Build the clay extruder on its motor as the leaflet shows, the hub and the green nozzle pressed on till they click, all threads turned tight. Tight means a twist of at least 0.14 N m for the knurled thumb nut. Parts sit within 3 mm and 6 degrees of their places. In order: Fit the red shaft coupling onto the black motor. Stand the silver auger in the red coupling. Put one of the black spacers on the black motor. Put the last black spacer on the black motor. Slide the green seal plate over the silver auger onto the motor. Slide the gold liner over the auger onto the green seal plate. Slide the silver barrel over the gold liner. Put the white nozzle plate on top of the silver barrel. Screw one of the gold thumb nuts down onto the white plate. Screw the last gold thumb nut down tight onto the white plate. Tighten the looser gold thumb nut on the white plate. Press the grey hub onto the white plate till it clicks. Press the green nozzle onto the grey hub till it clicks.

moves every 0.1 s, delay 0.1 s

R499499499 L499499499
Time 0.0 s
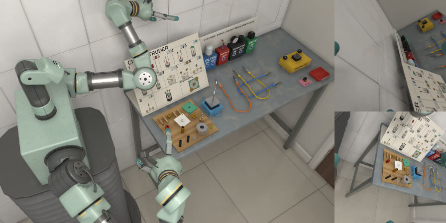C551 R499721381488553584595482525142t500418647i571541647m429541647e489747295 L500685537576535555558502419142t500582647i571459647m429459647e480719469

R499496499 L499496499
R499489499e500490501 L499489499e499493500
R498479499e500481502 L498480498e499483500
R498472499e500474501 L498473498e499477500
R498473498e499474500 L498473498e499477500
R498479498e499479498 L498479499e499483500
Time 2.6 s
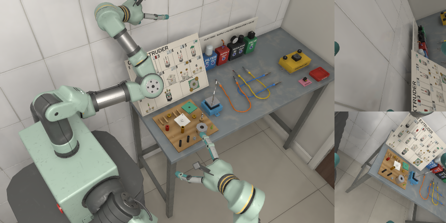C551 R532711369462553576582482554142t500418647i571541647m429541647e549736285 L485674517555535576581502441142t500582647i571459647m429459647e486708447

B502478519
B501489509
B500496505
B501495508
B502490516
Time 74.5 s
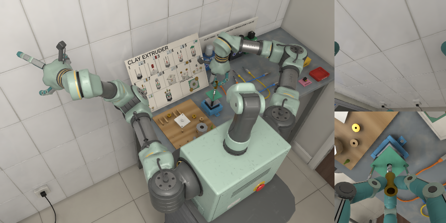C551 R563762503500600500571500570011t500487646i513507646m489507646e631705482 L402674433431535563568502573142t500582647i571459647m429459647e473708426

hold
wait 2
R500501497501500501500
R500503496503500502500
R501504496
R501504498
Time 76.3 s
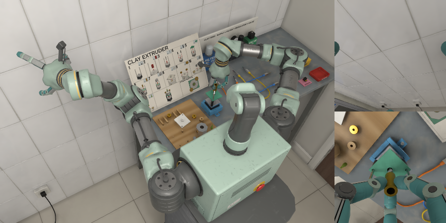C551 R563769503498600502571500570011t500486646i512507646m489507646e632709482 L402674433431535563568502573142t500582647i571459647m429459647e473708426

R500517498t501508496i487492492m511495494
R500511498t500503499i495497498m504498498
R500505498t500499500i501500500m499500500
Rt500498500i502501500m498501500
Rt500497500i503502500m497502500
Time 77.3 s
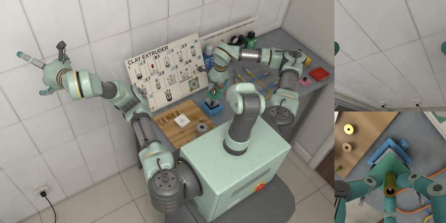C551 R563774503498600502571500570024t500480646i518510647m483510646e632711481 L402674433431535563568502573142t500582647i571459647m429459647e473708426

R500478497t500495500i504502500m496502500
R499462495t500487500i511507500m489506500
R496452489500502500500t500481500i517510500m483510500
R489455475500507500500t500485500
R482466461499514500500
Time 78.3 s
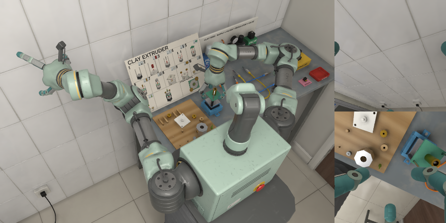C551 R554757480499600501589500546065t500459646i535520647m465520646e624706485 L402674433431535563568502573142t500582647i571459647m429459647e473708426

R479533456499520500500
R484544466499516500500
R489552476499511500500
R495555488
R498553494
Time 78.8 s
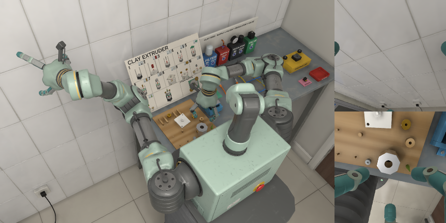C551 R547776464500600500597500523066t500459646i535520647m465520646e613721486 L402674433431535563568502573142t500582647i571459647m429459647e473708426

R500541498
R500528499
R500513499
hold
hold
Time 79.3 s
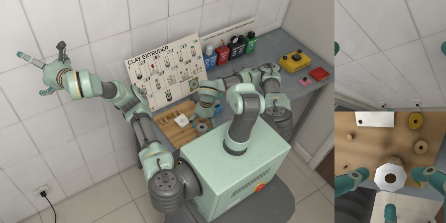C551 R547791464500600500597500522066t500459646i535520647m465520646e613731484 L402674433431535563568502573142t500582647i571459647m429459647e473708426

hold
R500499499
hold
R501500499
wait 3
R499504499
R499510499
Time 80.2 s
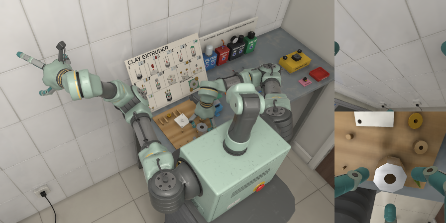C551 R547791464500600500597500522066t500459646i535520647m465520646e614731483 L402674433431535563568502573142t500582647i571459647m429459647e473708426

R499516499
R500517499t500504500i496498500m503498500
R500514499t500512500i489494500m510494500
R500509499t500505500i495497500m504498500
R500504499t500505500i495497500m504498500
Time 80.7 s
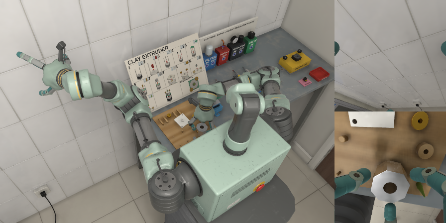C551 R547797464500600500597500522057t500464646i532518647m468519646e614734482 L402674433431535563568502573142t500582647i571459647m429459647e473708426

Rt500501500i498499499
Rt500508498i490494497m509495498
Rt500513496i483490493m517490494
Rt500517494i478487491m521488491
hold
Ri479488491
Rm520490492
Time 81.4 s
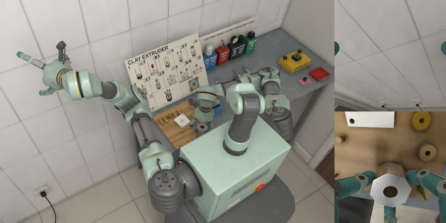C551 R547799464500600500597500522047t500469646i527516646m472515646e614735482 L402674433431535563568502573142t500582647i571459647m429459647e473708426

hold
R499496499
R500493499
R500487499500499500500
R502476502500495500500e501487504
R503463506501490500500e503479506
R507452514501479500500
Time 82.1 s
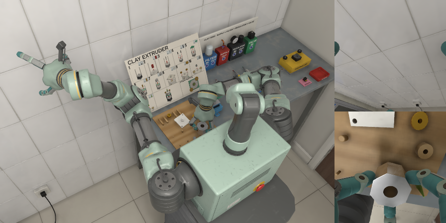C551 R547795464500600500597500524047t500469646i527516646m472516646e614733483 L402674433431535563568502573142t500582647i571459647m429459647e473708426

R510448521500469500500
R513448527500460500500
R515452530500457499500
R515455531500455499500
R515457530500455499500
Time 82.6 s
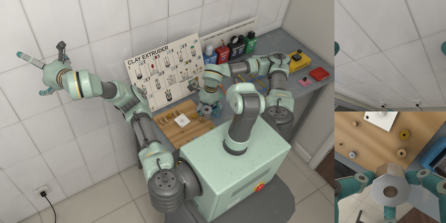C551 R551774474500600500576500565047t500469646i527516646m472516646e620716485 L402674433431535563568502573142t500582647i571459647m429459647e473708426

R514457530500455500500
R515457530500455500500
R516456532500455500500
R517458535500456500500
R518471537500461500500i480487491m521491492
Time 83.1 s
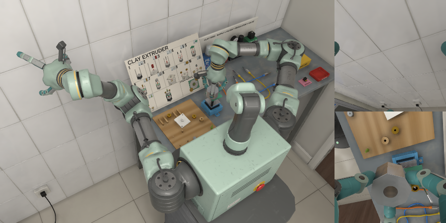C551 R557756489500600500517500599047t500469646i527516646m472516646e627699484 L402674433431535563568502573142t500582647i571459647m429459647e473708426

R518489536500468499500
R512515526501480499500
R506532513
R502535503
R500526499
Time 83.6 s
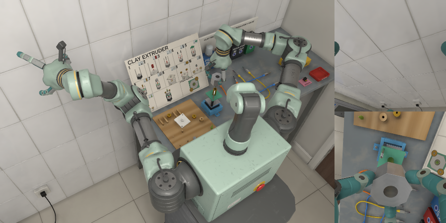C551 R563757503500600500475500597047t500469646i528515646m473516646e630698482 L402674433431535563568502573142t500582647i571459647m429459647e473708426

R499512498
R499504497
hold
hold
hold
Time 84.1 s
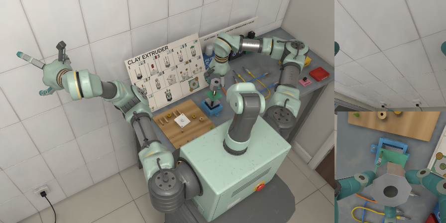C551 R563762503500600501475500597047t500469646i527515646m473516646e630700482 L402674433431535563568502573142t500582647i571459647m429459647e473707426

Ri479489491m520490492
hold
R500497498
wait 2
R499498498
R499500497499499500500
R499502497
R500504497
R500504498
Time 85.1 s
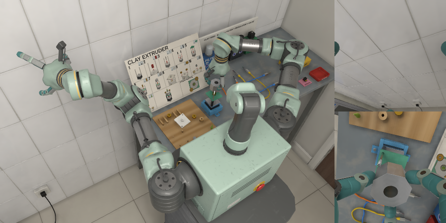C551 R563763503500600499474501597047t500469646i527516646m473516646e630700482 L402674433431535563568502573142t500582647i571459647m429459647e473707426

R500503498
R500503498
R500503498
R500502498
hold
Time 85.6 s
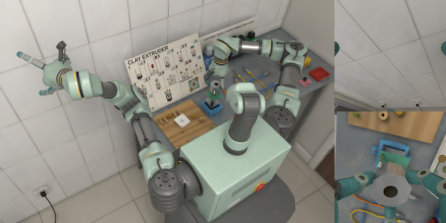C551 R563765503500600499474501597047t500469646i527516646m473516646e630701482 L402674433431535563568502573142t500582647i571459647m429459647e473707426

hold
hold
R499507499
R499516499
R500521499
R500518500t500512496i484491494m515492494
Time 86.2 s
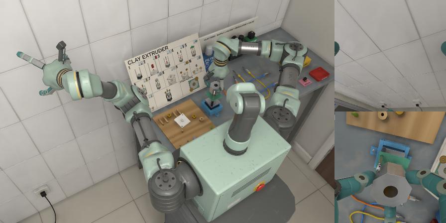C551 R563768503500600499474501597047t500469646i527516646m473516646e630703483 L402674433431535563568502573142t500582647i571459647m429459647e473707426

R500511500t500504499i494497499m505497499
R499505499t500499500i501500500m499500500
Rt500498500i502501500m498501500
R500500498t500497500i503501500m498502500
Rt500496500i503502500m497502500
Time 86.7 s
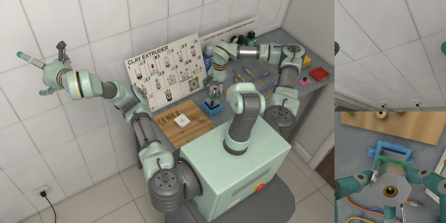C551 R563774503500600500474500597051t500467646i529517647m471516646e630705483 L402674433431535563568502573142t500582647i571459647m429459647e473707426

Rt500497500
Rt500498500
R500496498t500499500i501501500
R500488498t500499500
R499477498t500497500i502501500m498501500
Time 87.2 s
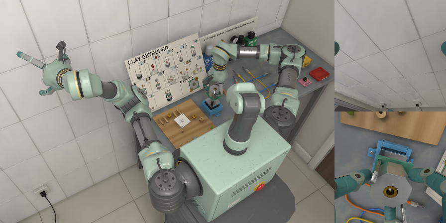C551 R563774503500600499474501597058t500463646i532519647m468518646e630705483 L402674433431535563568502573142t500582647i571459647m429459647e473708426

R497462497i502501500
R492453493501500501500m498501500
R479459484502498502500
R465474474503496502500
R455494467504494502500
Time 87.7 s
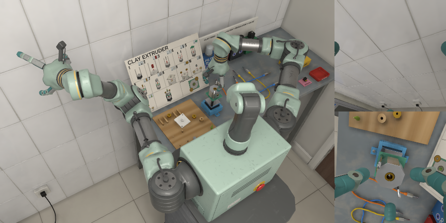C551 R559758500499600501473499596063t500460646i534520647m466520646e627698483 L403674433431535563568502573142t500582647i571459647m429459647e473708426

R452509465504493503500
R452520464504493503500
R453525465505493504500e459521513
R455529467505493504500e458525510 Le498503499
R458534470505493504500
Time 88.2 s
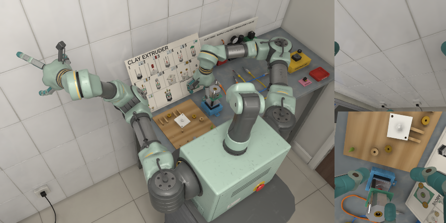C551 R539764485494600507463491593063t500460646i534520647m466520646e610704488 L402674433431535563568502573142t500582647i571459647m429459647e473708426

R463541477505494503500
R470549484504495502500
R479552493
R488550499
R494539502
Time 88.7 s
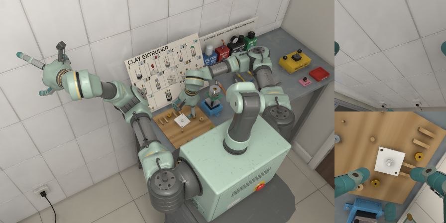C551 R525782477490599512457485589063t500460646i534520647m466520646e598715489 L402674433431535563568502573142t500582647i571459647m429459647e473708426

R498527502
R499513501
hold
hold
hold
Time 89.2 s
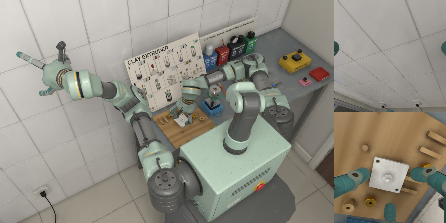C551 R524794478490599512457485589063t500460646i534520647m466520646e596722488 L402674433431535563568502573142t500582647i571459647m429459647e473708426

R499504500501500501500
R499509501
R498515502
R498515502
R498513501
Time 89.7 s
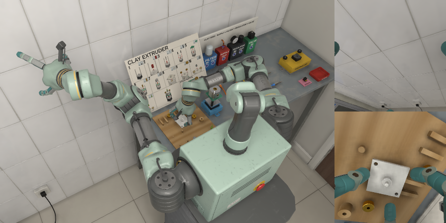C551 R523799479489599513457484589063t500460646i534520647m466520646e596725487 L402674433431535563568502573142t500582647i571459647m429459647e473708426

R499509500
hold
hold
hold
Rt500505500i495497500m504498500
hold
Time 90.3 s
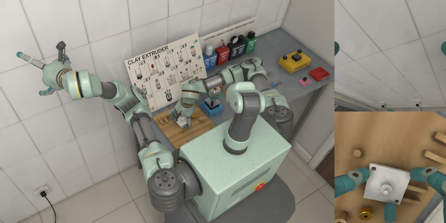C551 R523802479489599513457483589063t500460646i534520647m466520646e596726487 L402674433431535563568502573142t500582647i571459647m429459647e473708426

Rt500505500i495497500m504498500
Rt500505500i499500500m500501500
Rt500505500
Rt500503499i495497498m504498499
Rt500506498i489493497m510494498
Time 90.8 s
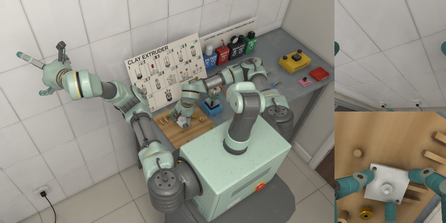C551 R523802479489599513457483589056t500467647i531519647m467520647e596726487 L402674433431535563568502573142t500582647i571459647m429459647e473708426

Rt500510496i484490494m516490495
Ri483490494
hold
Rt500511497
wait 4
R501500499
hold
hold
R501499499t500520493i473485488m526485489
R501497499t500531486i461478476m539478478
R501494498t500534483i457476472m542476474
R502489498
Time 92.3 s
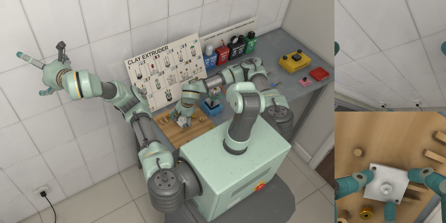C551 R523801479489599513457483589056t500466646i531518647m467518647e596726487 L402674433431535563568502573142t500582647i571459647m429459647e473708426

R507478501500501500500m543476474e509490503
R514467505499502500500e515484503
R522458511498503499500
R528451515497504498500
R531449517496504497500
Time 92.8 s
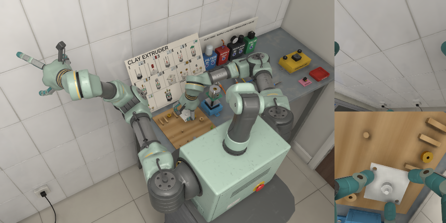C551 R528789482489599512459485590056t500467646i531519647m467519647e601721488 L402674433431535563568502573142t500582647i571459647m429459647e473708426

R532449518496505497500
R531449518495505497500
R532449518496505497500
R531449518496505497500
R532449519496506497500
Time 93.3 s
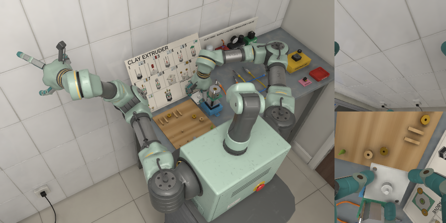C551 R544765492495600506466493594056t500467646i531519647m467519647e617703487 L402674433431535563568502573142t500582647i571459647m429459647e473708426

R532450519496506497500
R533453519496505497500
R534467519497504497500
R533486519498503498500
R524513513499502498500
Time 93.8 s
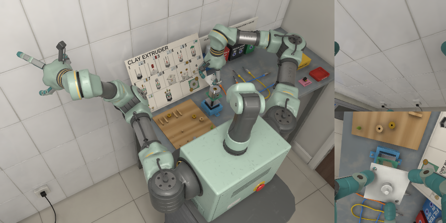C551 R557749500499600501472499596056t500467646i531519647m467519647e625693484 L402674433431535563568502573142t500582647i571459647m429459647e473708426

R512531506
R503535501
R499526499
R499513498
hold
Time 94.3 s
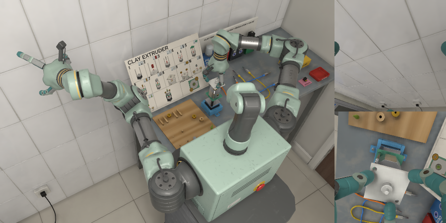C551 R561760503500600500474500596056t500467646i531519647m467519647e629698483 L402674433431535563568502573142t500582647i571459647m429459647e473708426

hold
hold
hold
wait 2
R499498499
hold
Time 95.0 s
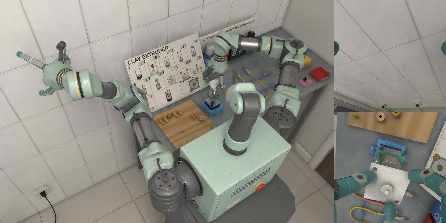C551 R561761503500600500474500596056t500467646i531519647m467519647e629699483 L402674433431535563568502573142t500582647i571459647m429459647e473708426

R499498498
R499498498
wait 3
R500500498500499501500
R500501497
R500503497500499501500
R499503498
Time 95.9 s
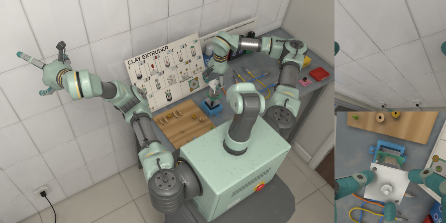C551 R561761503499600500473500596056t500467646i531519647m467519647e629699483 L402674433431535563568502573142t500582647i571459647m429459647e473708426

R499504499
R499504499
R500505498
R500498498
hold
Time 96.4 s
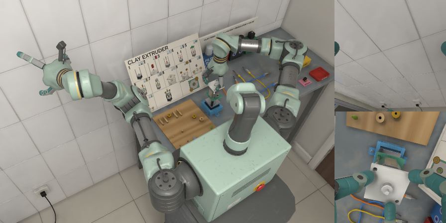C551 R561763503499600500472500596056t500467646i530519647m466519647e629700483 L403674433431535563568502573142t500582647i571459647m429459647e473708426

hold
hold
hold
hold
hold
R499496498501500500500
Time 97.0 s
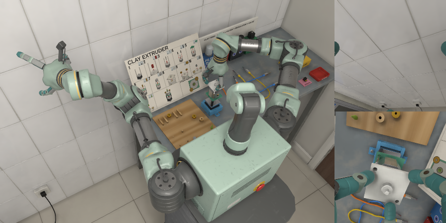C551 R561763503499600500472500596056t500467646i530519647m466519647e629700483 L402674433431535563568502573142t500582647i571459647m429459647e473708426

R500495498
R500495498501499501500
R500498498
hold
hold
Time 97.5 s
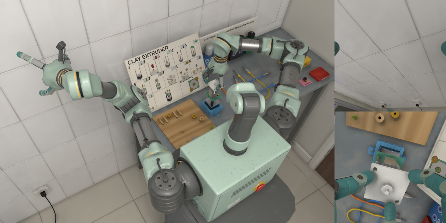C551 R561762503498600501472499596056t500467646i530519647m466519647e630700482 L402674433431535563568502573142t500582647i571459647m429459647e473708426

R500501499
R500503499
R500505498
R499505498
R499505498
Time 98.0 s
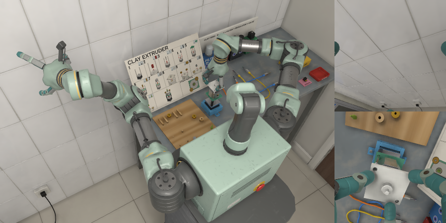C551 R561763503498600501472499596056t500467646i530519647m466519647e630700483 L402674433431535563568502573142t500582647i571459647m429459647e473708426

R499505499
R500505499
R500505499
R500505498
R500505498
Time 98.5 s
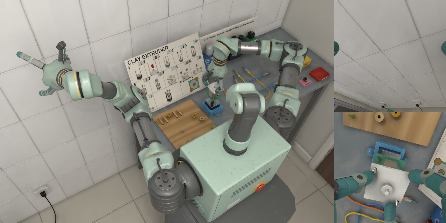C551 R561766503498600501472499596056t500467646i530519647m466519647e630702483 L402674433431535563568502573142t500582647i571459647m429459647e473708426

hold
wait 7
Rt500529487i461476476m541477477
Rt500516494i476485489m526485489
R500498498t500498500i497497498m506497498
R500496498t500492501i505501500m498501500
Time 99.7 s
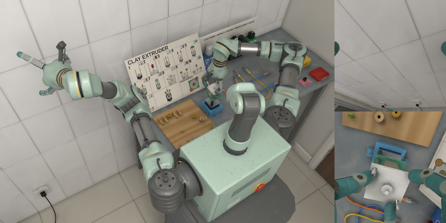C551 R561768503498600501472499596056t500467646i530519647m466519647e630702483 L402674433431535563568502573142t500582647i571459647m429459647e473708426

R500488498t500491501i506502500m498502500
R498479497t500502501i501500500m500501500
R487472495t500511500i499500500
R472472491500498499500t500512500i499500500
R457486488500496499500t500512500
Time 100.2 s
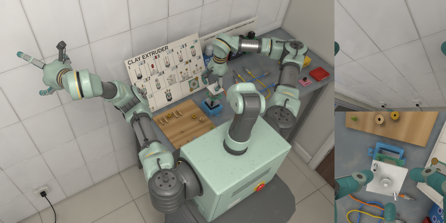C551 R559761502498600501472498596057t500468647i533519647m466519647e630700483 L403674433431535563568502573142t500582647i571459647m429459647e473708426

R447502486500494499500t500503499i493496499m507496499
R444517485500493499500t500512495i478487493m522488493
R443522485500492500500t500503500i494497500m506497500
R444524485500492500500i494496501m506496501
R445524485500492500500t500505499i493496498m507496498
